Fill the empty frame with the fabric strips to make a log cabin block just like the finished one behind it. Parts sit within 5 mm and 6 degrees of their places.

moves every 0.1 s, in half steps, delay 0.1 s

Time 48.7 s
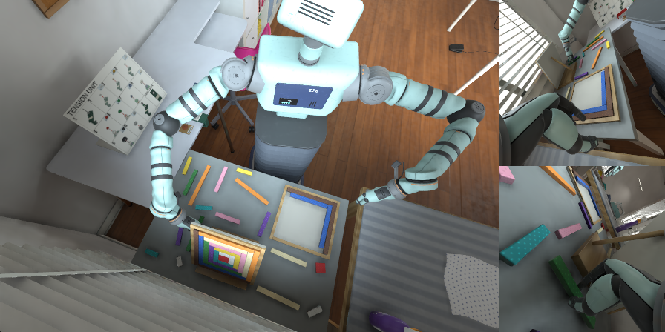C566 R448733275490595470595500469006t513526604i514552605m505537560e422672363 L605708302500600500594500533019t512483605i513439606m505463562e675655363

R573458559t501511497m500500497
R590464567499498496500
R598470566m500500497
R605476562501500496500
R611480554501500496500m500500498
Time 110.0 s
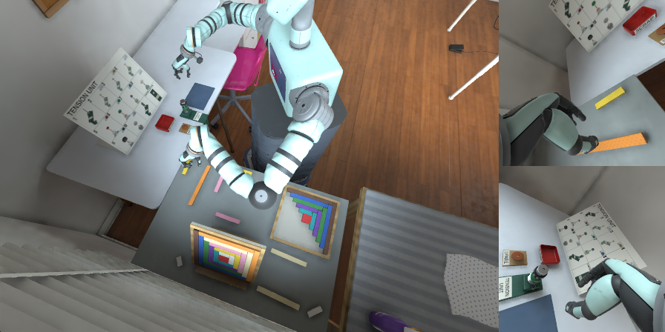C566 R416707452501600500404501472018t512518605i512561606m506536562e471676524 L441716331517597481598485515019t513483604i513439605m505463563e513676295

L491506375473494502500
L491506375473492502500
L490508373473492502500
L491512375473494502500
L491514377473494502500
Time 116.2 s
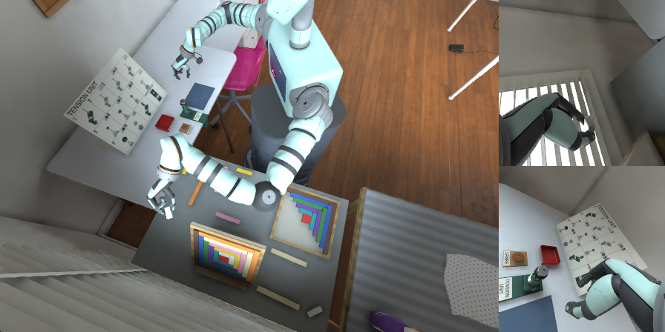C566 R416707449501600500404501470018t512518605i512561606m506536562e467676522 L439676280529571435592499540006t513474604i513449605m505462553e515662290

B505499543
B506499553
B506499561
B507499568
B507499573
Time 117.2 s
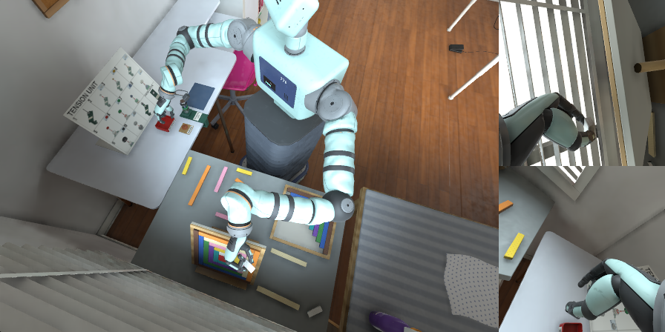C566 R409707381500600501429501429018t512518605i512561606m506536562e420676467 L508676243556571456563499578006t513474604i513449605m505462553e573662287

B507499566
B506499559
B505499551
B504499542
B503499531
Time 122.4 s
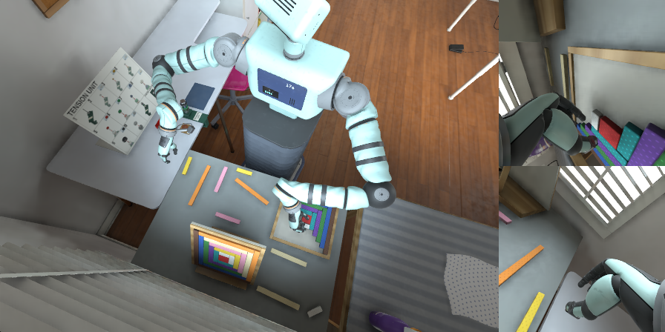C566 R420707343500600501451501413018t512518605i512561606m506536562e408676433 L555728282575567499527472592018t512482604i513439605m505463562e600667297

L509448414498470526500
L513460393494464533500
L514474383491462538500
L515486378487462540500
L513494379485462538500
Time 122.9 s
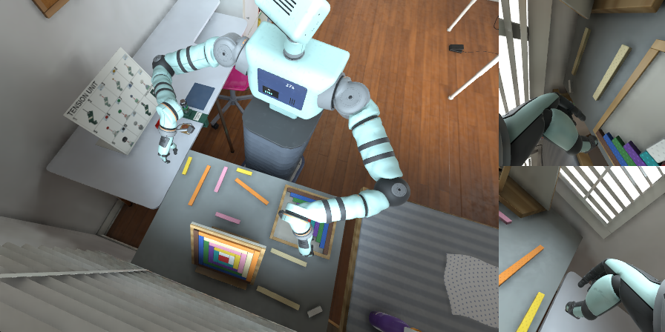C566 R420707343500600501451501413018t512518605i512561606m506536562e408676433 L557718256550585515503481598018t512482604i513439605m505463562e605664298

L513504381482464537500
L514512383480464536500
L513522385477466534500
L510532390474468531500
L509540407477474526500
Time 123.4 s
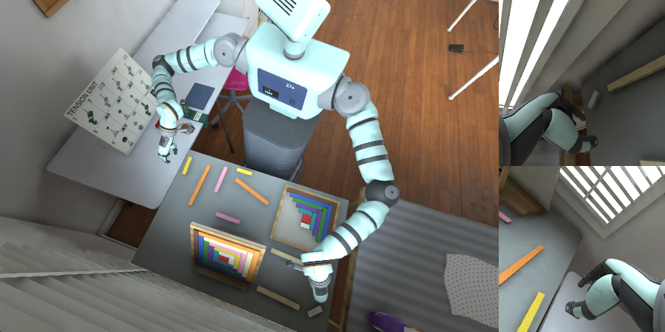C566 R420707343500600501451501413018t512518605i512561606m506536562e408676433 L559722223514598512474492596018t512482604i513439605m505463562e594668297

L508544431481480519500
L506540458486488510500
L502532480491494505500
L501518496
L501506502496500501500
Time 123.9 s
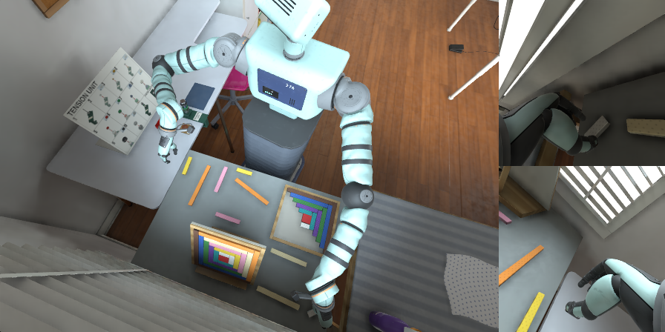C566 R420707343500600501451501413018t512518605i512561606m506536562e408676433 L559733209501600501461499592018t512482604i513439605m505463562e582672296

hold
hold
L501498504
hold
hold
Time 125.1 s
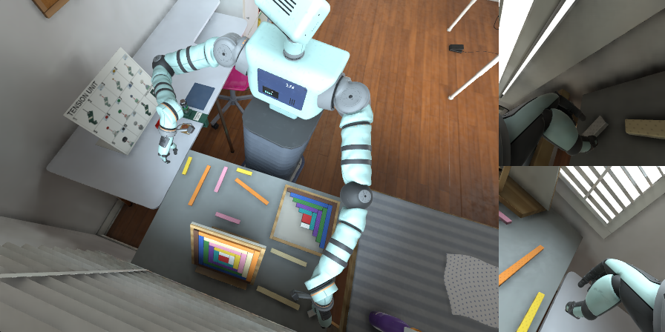C566 R420707343500600501451501413018t512518605i512561606m506536562e408676433 L559733209500600500461500592018t512482604i513439605m505463562e583672297

L501508504500498500500t500496500i500504500
L501518504
L501514504i500504500
L501506504t500497500i500504500
L501500504i500504500
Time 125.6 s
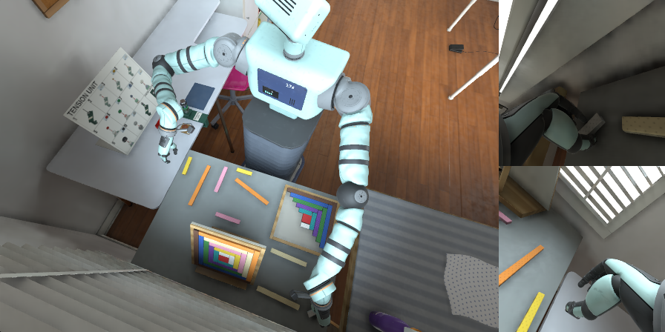C566 R420707343500600501451501413018t512518605i512561606m506536562e408676433 L559737209500600500460500592012t513478604i513443605m505463562e580674297

Lt500497500i500504500
L501494504i500504500
L500490506t500497500i500504500
L500470513501506502500i500505500
L501450523503516501500i500503499
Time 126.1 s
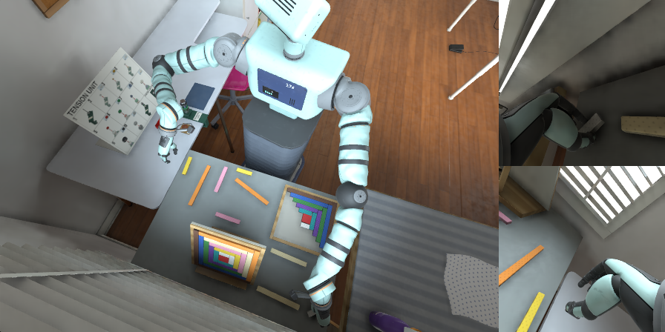C566 R420707343500600501451501413018t512518605i512561606m506536562e408676433 L559736209500600500461500592007t513476604i513448606m505463562e584673297

L496444541503532501500t501494498i501506497m500500498
L493448559503548501500t501490497i502509496m500500497
L493456571503556501500e600476517
L490464576504560501500m500500497
L488474577506560500500
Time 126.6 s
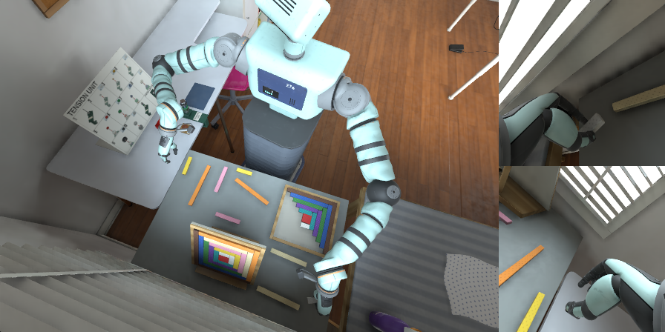C566 R420707343500600501451501413018t512518605i512561606m506536562e408676433 L557724223500600501498499600006t513475604i514449605m505463559e610668301

L488480575504560501500m500500497
L489484574504560501500
L489486574504562499500
L488488575504562499500m500500498
L488492575506560498500
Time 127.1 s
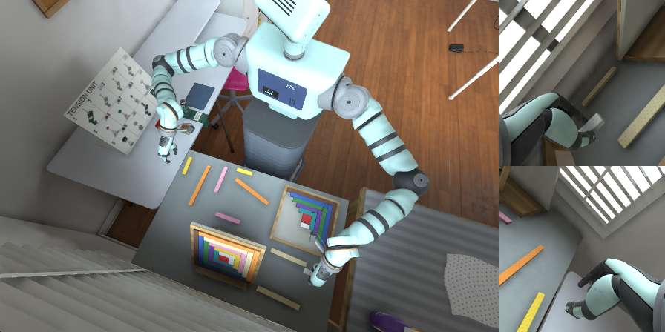C566 R420707343500600501451501413018t512518605i512561606m506536562e407676433 L554720243503600504552495585006t513475604i514449605m506463556e624662307

L488496575506560498500
L488496575504562499500m500499498
L488500575504562499500
L489502574503560497500
L488506577501560497500
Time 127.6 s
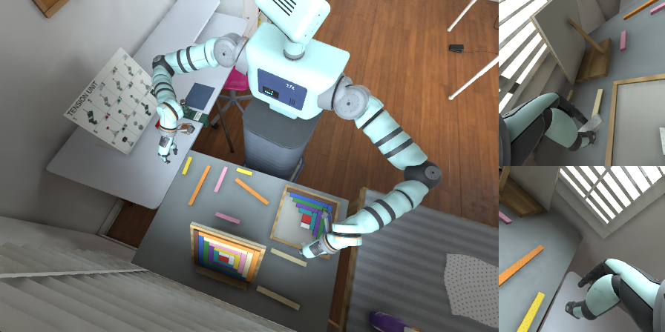C566 R420707343500600501451501413018t512518605i512561606m506536562e408676433 L551720263508600504590491544006t513475604i514449605m506462553e629660310

L488508577501562497500
L488512575503562497500
L488518575503560497500
L489526566501552497500
L492530555499544498500
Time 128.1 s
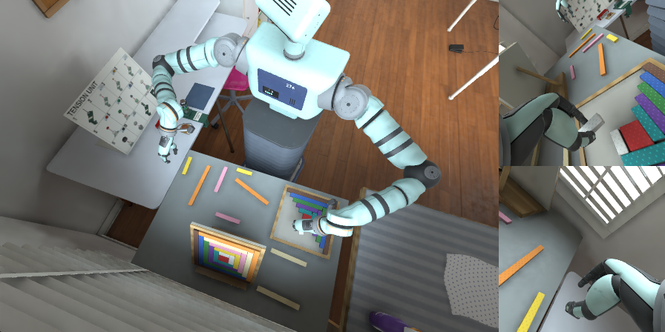C566 R420707343500600501451501413018t512518605i512561606m506536562e407676433 L548724283512599499599488489006t513475604i514449605m506462553e629664311

L495530539500530500500
L499526523502518499500
L500518513
L499506504500502500500
hold
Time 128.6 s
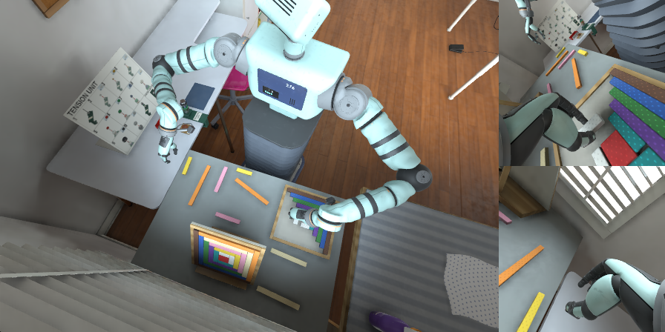C566 R420707343500600501451501413018t512518605i512561606m506536562e407676433 L547731290512599497595488470006t513475604i514449605m506462553e627668311

hold
L503498501
hold
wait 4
L500498500t502490498i501508498
hold
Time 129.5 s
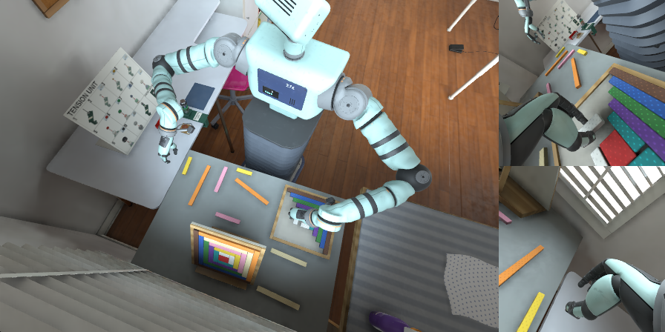C566 R420707343500600501451501413018t512518605i512561606m506536562e408676433 L547731290512599497595488470006t513475604i514449605m506462553e627668311

hold
hold
L500508500t500494498i500507498
L501518502502498499500t500498499i500503499
L501514504t500501500i500499500
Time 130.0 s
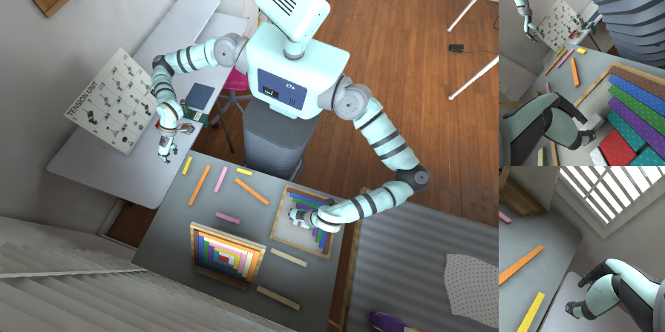C566 R420707343500600501451501413018t512518605i512561606m506536562e408676433 L547734290512599498595488470007t514474604i513448605m506462553e627670311

L502506506499498498500t500501500
L500498506495500483500t500502500i500498500
L499492504491500471500t500502500i500498500
L508490500492500480500t500506500i500494500m500500501
L518492497i500494500m500501505
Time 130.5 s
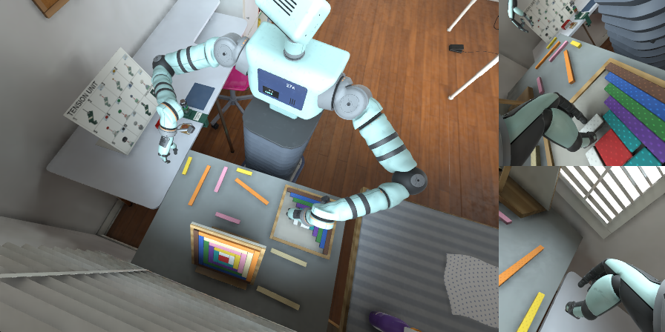C566 R420707343500600501451501413018t512518605i512561606m506536562e408676433 L548734290526596493592473472012t513478604i513444605m506462553e624668308

L526492496499500498500i500495500m500502506
L526492496m500501506
L516494499m500500505
L504494501t499501500
L496488501
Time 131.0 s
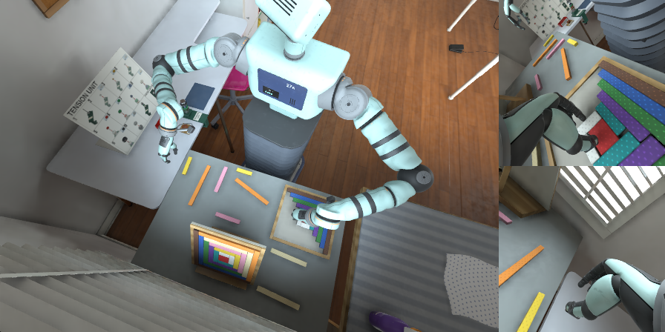C566 R420707343500600501451501413018t512518605i512561606m506536562e408676433 L552733289526596493592473472018t513482604i513439605m506464561e627666310

L491480505
L486466510503494501500
L479452519503484503500
L461448535506468505500
L443454551510452505500
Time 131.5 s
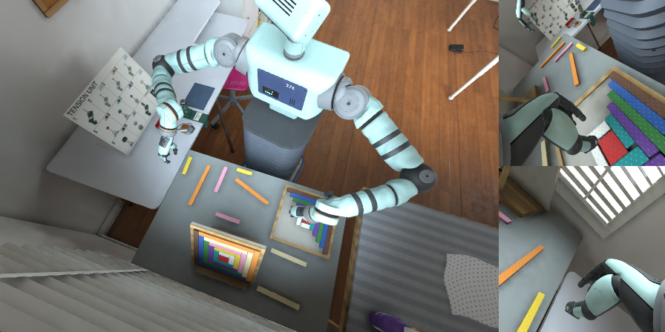C566 R420707343500600501451501413018t512518605i512561606m506536562e408676433 L546723293525597499595475483018t513482604i513439605m506463562e626662308

L431466561511444509500
L426478567510440512500
L427488569510438514500
L429494568509438514500
L427500569507440517500
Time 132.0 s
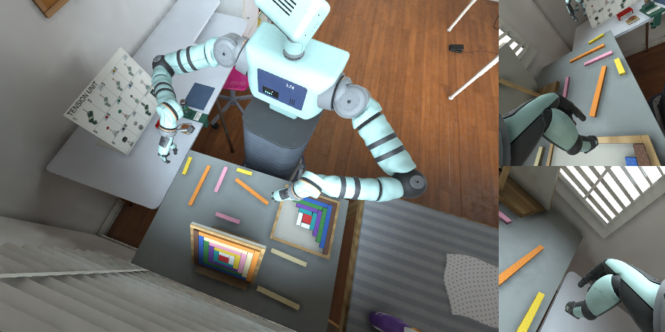C566 R420707343500600501451501413018t512518605i512561606m506536562e407676433 L526718311511598518592483535018t513482604i513439605m506463562e617667304

L428504570505440517500
L429510570505438515500
L429514570503438516500e400598514
L428522570499438517500
L429528570497440518500
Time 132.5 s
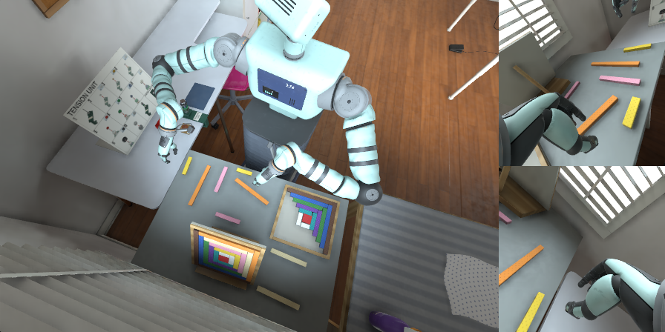C566 R420707343500600501451501413018t512518605i512561606m506536562e408676433 L505722330485597519560494580018t513482604i513439605m506463562e592691306

L438536563496448516500
L451540553497458511500
L471538534498474507500
L487534519499486504500e482518524
L496522508
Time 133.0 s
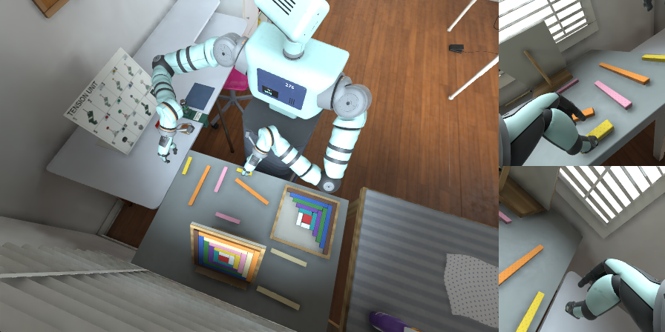C566 R420707343500600501451501413018t512518605i512561606m506536562e408676433 L493732342471595510531500595018t513482604i513439605m506463562e575709322

L502508499
L504500499500500500500
hold
hold
L503498501
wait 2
L504498499
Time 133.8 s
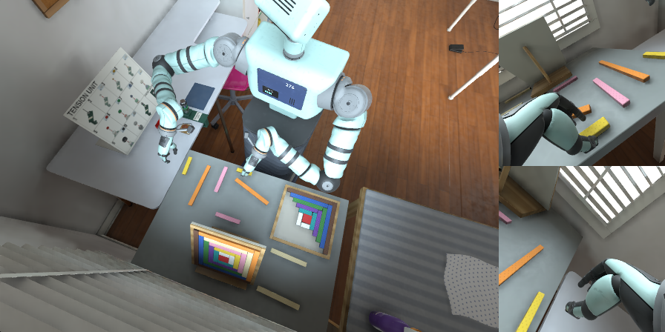C566 R420707343500600501451501413018t512518605i512561606m506536562e408676433 L493734342471595510531500595018t513482604i513439605m506463562e575709322

hold
L503498501
hold
L503500501t500498500i499503500
L504508501500498500500t500496500i499505500
L507516502t500496500i500505500
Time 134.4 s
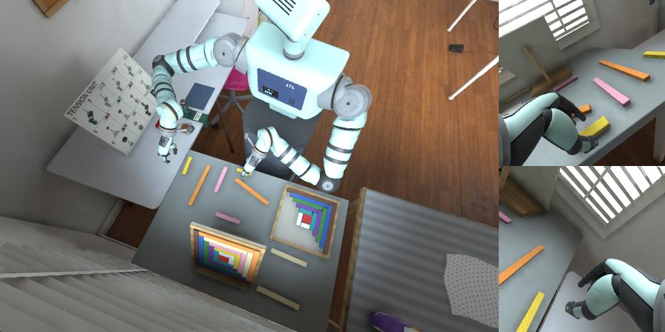C566 R420707343500600501451501413018t512518605i512561606m506536562e408676433 L493735342471595510531500595017t513481604i513440605m506463562e576709322

L506512500t500496500i500506500
L503506501t500497500i501506500
Lt500497500i501506500
L503498501t500497500i501506500
Lt500501500i500503500
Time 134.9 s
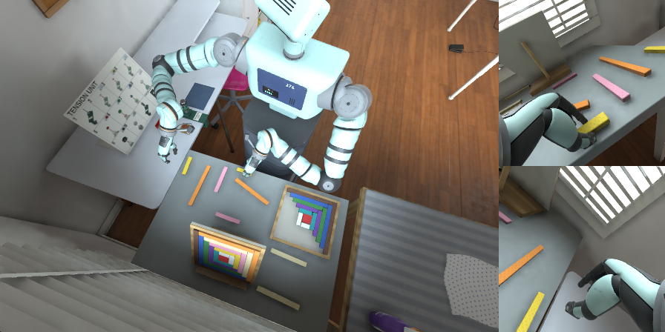C566 R420707343500600501451501413018t512518605i512561606m506536562e408676433 L494737342471595509530500595008t513477604i513448606m506463562e576709322

L504492499t500497499i500504498
L508472493t501492498i501508497m500500498
L518452484t501488497i502509496m500500497e509494489
L536442462502500499500e532480474
L556442439t501489497i502509497m500500497e558464459
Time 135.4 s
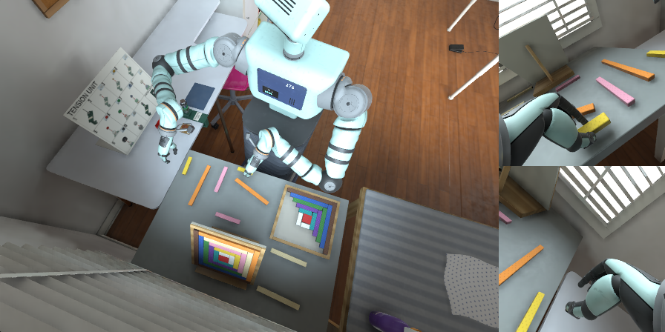C566 R420707343500600501451501413018t512518605i512561606m506536562e408676433 L496730339471595510530499595006t513476604i514451605m506463560e580707319

L571452424504500499500e585444451
L579464417504500499500i501510497m500500497e602430452
L582472412504500499500e615420465
L582480412504500499500e618416482
L581488410504500499500m500500498
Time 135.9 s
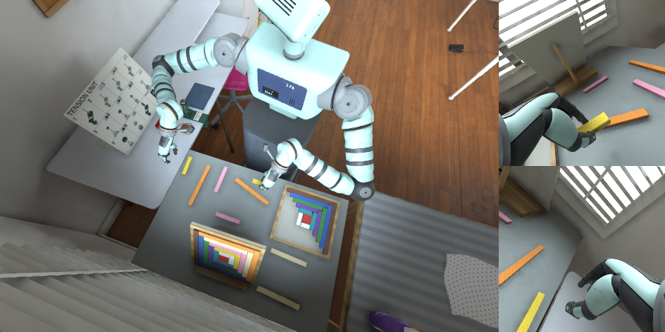C566 R420707343500600501451501413018t512518605i512561606m506536562e408676433 L516720317472595514530495595006t513475604i514450605m506463556e609688309

L581494410504500499500
L583500409503500497500
L582504412504500499500m500499498
L580512413504500499500
L578520413504500499500
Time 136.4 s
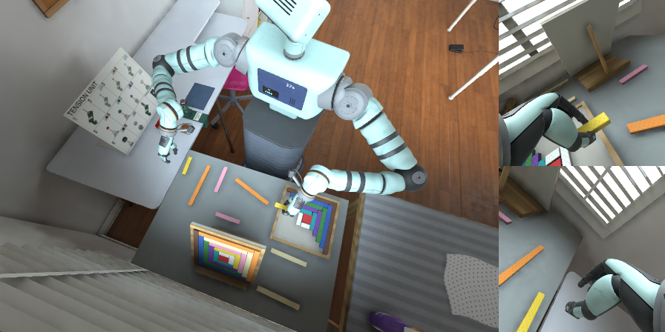C566 R420707343500600501451501413018t512518605i512561606m506536562e408676433 L538721292473595518531491595006t513475604i514450605m506463554e633667315

L567528425504500499500
L554534444
L536534466
L517528482500500500500
L506518494
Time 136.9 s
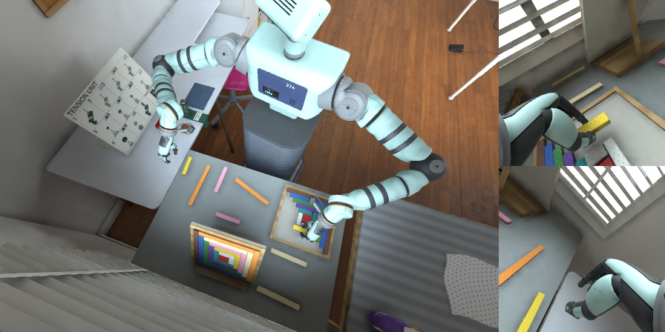C566 R420707343500600501451501413018t512518605i512561606m506536562e408676433 L553730276474594520531488594007t513475604i514450605m506462553e636664318

hold
hold
L499498503
hold
hold
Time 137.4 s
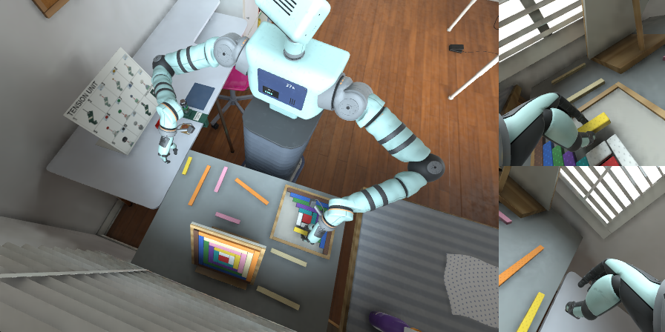C566 R420707343500600501451501413018t512518605i512561606m506536562e408676433 L553732275474594520531488594007t513475604i514450605m506462553e636665318

hold
hold
L501496504
L499494504
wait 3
L502510499499494498500t501495499i501505499
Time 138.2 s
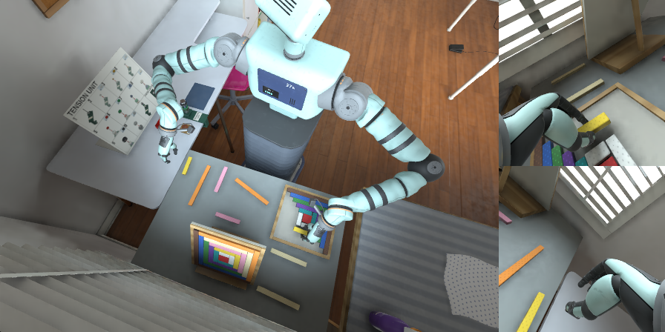C566 R420707343500600501451501413018t512518605i512561606m506536562e408676433 L553731275474594520531488594007t513475604i514450605m506462553e636664318

L506518498497490499500t501500500i500501500
L506514500t500501500i500499500
L504506501502498499500t500502500i500499500
L500500500519500492500t500502500i500498500
L496492499532500488500t500503500i500497500
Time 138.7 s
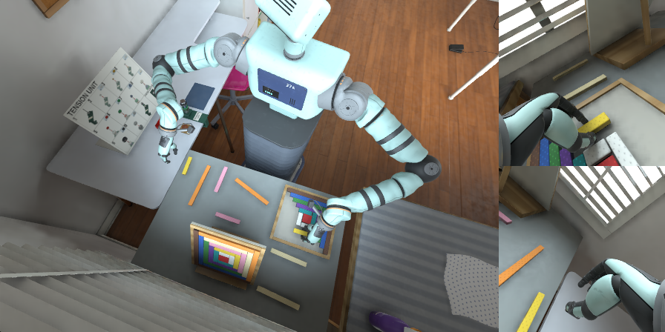C566 R420707343500600501451501413018t512518605i512561606m506536562e408676433 L554735275475594521526486595010t513478604i514448606m506462553e635666317

L499488509523500493500t500506500i500491499m500501503
L506490519t499504500i499492499m500501506
L512492526502500499500i499494500m500501506
L512492526m499500505
L507492517m499500504
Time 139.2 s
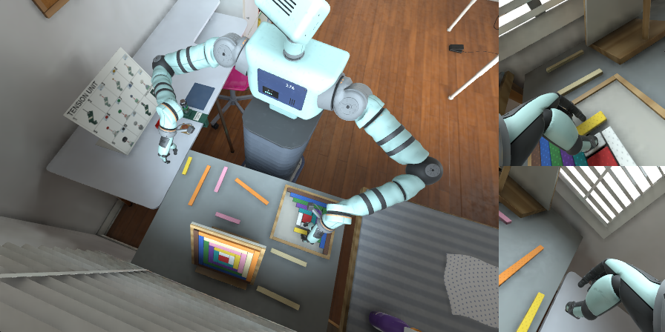C566 R420707343500600501451501413018t512518605i512561606m506536562e408676433 L555733279479592534525472593018t512482604i513439605m506464559e635663316

L502492508
L498488501m500500502
L496480495
L491466499498504501500
L481450506497508499500
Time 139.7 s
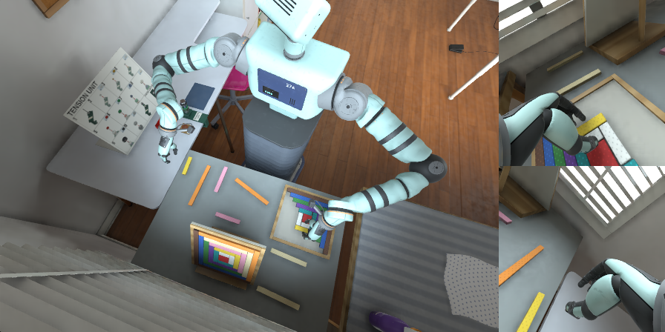C566 R420707343500600501451501413018t512518605i512561606m506536562e408676433 L555730280479592534525472592019t512483604i513438606m505464562e635660316

L457440515497514497500
L428440524495522497500
L407448531493530498500
L398458536491534497500
L392468537489536497500
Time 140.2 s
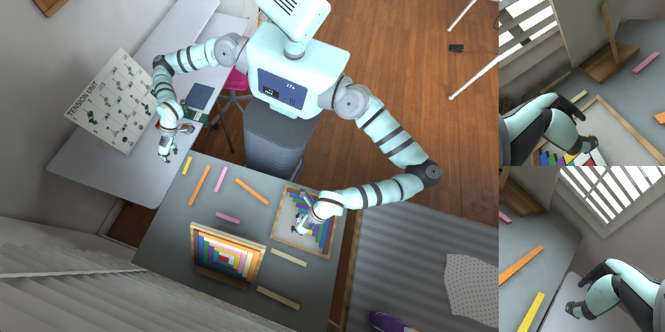C566 R420707343500600501451501413018t512518605i512561606m506536562e408676433 L537716285488594532543475587019t512483604i513438606m505464562e623662307

L390476538489536499500
L388482539489536499500
L393488539489536499500
L404492536490532501500
L419496529492526502500
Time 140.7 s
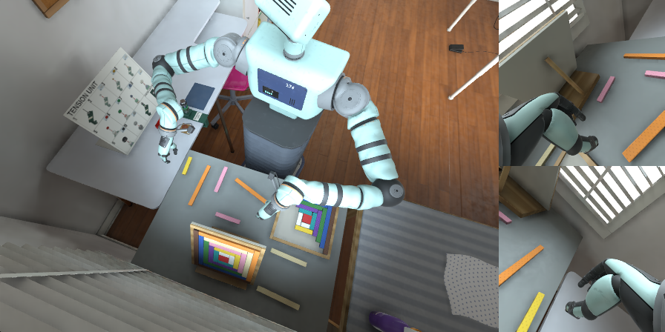C566 R420707343500600501451501413018t512518605i512561606m506536562e408676433 L508712295500597525570482570019t512483604i513438606m505464562e597670297

L444502522494518502500
L465504515496512501500
L485502507
hold
hold
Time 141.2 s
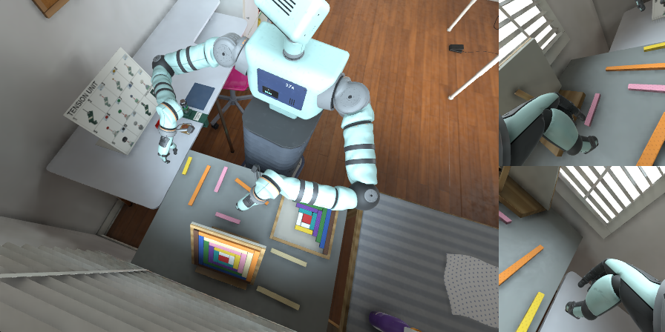C566 R420707343500600501451501413018t512518605i512561606m506536562e408676433 L496713299503598521578485561019t512483604i513438606m505464562e588672297

hold
hold
hold
L504498501
hold
hold
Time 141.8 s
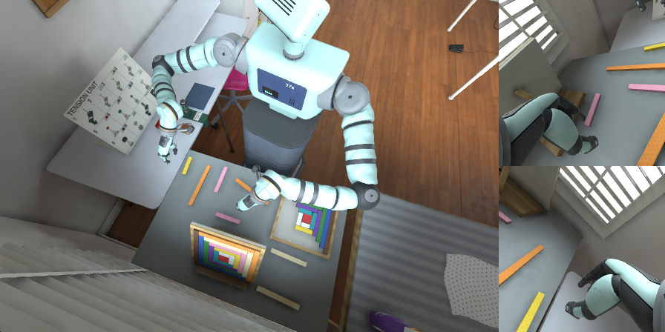C566 R420707343500600501451501413018t512518605i512561606m506536562e408676433 L496713298503598521578485561019t512483604i513438606m505464562e588672297

hold
B499501495
B496503482
B492506464
L503496503 B489508450
B488509442
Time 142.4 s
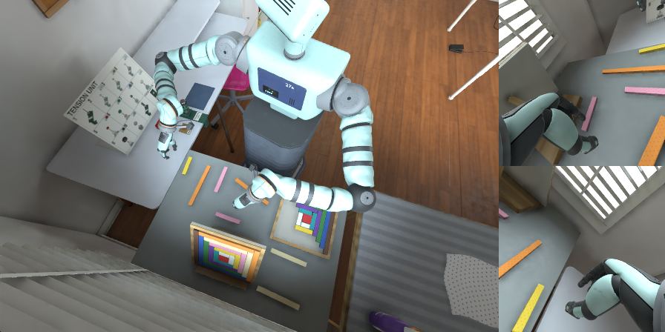C566 R418708353500600501445501417018t512518605i512561606m506536562e414676448 L490713303504598521582485555019t512483604i513438606m505464562e580672294

B488509443
B490508452
B493505467
B497502486
hold
